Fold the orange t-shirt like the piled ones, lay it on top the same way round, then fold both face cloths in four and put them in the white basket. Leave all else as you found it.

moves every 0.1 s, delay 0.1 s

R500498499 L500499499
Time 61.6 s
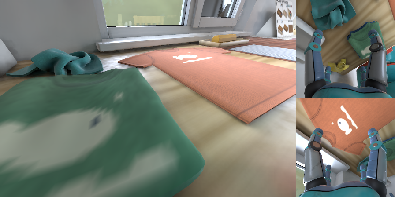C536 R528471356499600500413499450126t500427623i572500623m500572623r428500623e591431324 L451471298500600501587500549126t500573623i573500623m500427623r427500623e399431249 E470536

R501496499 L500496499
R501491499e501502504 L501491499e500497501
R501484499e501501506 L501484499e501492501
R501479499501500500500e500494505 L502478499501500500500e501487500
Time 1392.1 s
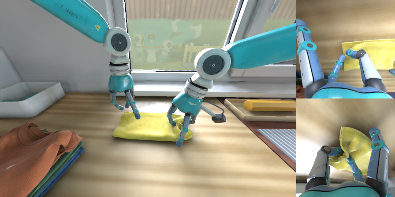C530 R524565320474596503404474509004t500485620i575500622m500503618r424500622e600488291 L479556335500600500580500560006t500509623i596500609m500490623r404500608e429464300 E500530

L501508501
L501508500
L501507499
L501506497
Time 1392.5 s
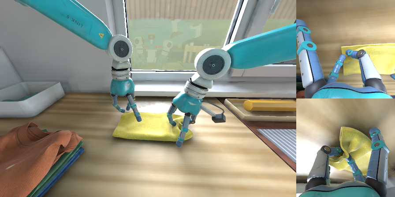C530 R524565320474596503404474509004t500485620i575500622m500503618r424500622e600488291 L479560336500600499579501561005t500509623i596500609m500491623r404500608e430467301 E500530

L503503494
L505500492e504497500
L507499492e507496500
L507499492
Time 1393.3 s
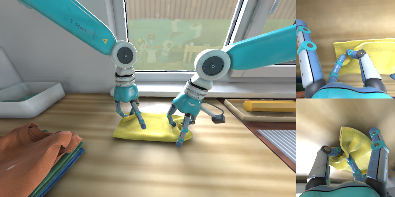C530 R524566320474596503404474509004t500485620i575500622m500503618r424500622e600488291 L483563330500600499579500561005t500509623i596500609m500491623r404500608e433467300 E500530

L502492498
L500490499
L500490499
L500491500
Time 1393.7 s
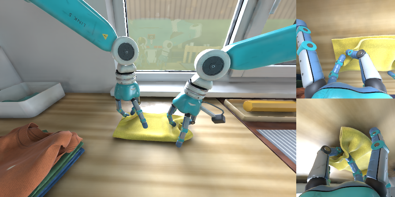C530 R524566320474596503404474509004t500485620i575500622m500503618r424500622e600488291 L484560329500600499579500561005t500509623i596500609m500491623r404500608e433465300 E500530

L500493500
L500494500
hold
hold
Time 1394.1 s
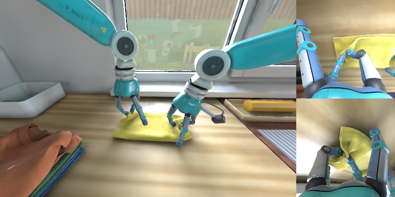C530 R524566320474596503404474509004t500485620i575500622m500503618r424500622e600488291 L484558329500600499579500561005t500509623i596500609m500491623r404500608e432463300 E500530

L500499499
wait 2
L499500498
L499501496
L499502495
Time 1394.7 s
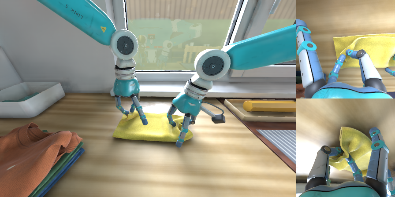C530 R524566320474596503404474509004t500485620i575500622m500503618r424500622e600488291 L484558329500600499579500561005t500509623i596500609m500491623r404500608e432463300 E500530

L499503495
L499504495501500499500
L499505495
L499506497
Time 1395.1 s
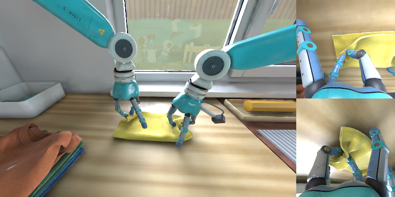C530 R524566320474596503404474509004t500485620i575500622m500503618r424500622e600488291 L483559327501600500579500561005t500509623i596500609m500491623r404500608e432463300 E500530

L500505499
L500504500
L500503500
hold
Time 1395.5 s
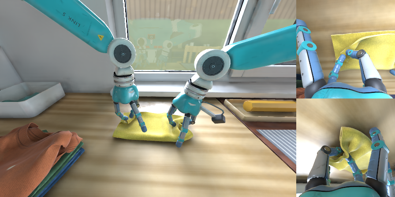C530 R524566320474596503404474509004t500485620i575500622m500503618r424500622e600488291 L483562326501600500579499561005t500509623i596500609m500491623r404500608e432464300 E500530

Lm500499500
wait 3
L500500500t500500501
hold
L500501499m500499501
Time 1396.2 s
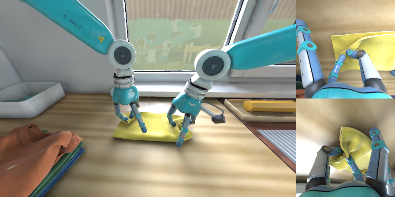C530 R524566320474596503404474509004t500485620i575500622m500503618r424500622e600488291 L483563327501600500579499561005t500509623i596500609m500491623r404500608e432465300 E500530

L500501499
L500502499
R500499500 L500499500
hold
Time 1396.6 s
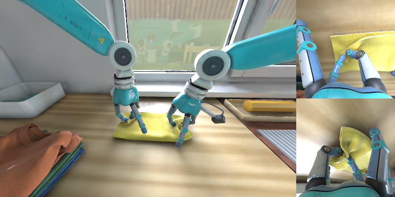C530 R524566320474596503404474509004t500485620i575500622m500503618r424500622e600488291 L483563327501600500579499561005t500509623i596500609m500491623r404500608e432465300 E500530

hold
L500499499
Lt500501500
hold
L499499500
L499499501500503501500
L498499502500505501500
